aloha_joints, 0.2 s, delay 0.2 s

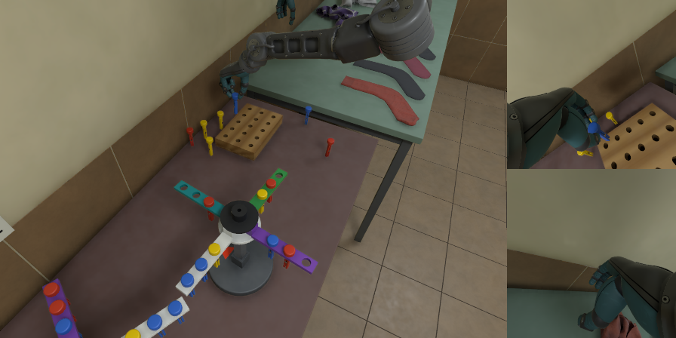R joints -30 12 -28 135 -41 -97 77, 282 -210 248, 0 0 -100, 57 -82 0, 60, tips 15 9 124, 21 84 125, 4 84 125, -12 85 122. L joints 18 65 -53 108 41 -33 22, 454 282 202, 0 0 -100, -89 46 0, 18, tips 15 -31 124, 24 -64 125, 6 -64 125, -10 -43 56. Torso joints 571. Base. Camera 369 1155 797, 2 -67 -74, -100 -4 2
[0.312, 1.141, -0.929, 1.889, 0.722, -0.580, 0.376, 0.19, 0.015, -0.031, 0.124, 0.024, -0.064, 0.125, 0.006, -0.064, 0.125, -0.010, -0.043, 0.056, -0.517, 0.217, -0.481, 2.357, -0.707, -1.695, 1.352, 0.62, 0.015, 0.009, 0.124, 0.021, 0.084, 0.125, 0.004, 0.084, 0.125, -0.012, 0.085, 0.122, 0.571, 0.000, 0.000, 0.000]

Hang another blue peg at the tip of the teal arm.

[0.373, 1.309, -0.929, 1.803, 1.077, -0.478, 0.148, 0.04, 0.016, -0.037, 0.123, 0.024, -0.061, 0.124, 0.006, -0.060, 0.124, -0.010, -0.043, 0.056, -0.516, 0.217, -0.481, 2.357, -0.708, -1.696, 1.352, 0.62, 0.015, 0.009, 0.124, 0.021, 0.084, 0.125, 0.004, 0.085, 0.125, -0.013, 0.085, 0.122, 0.571, 0.000, 0.000, 0.000]
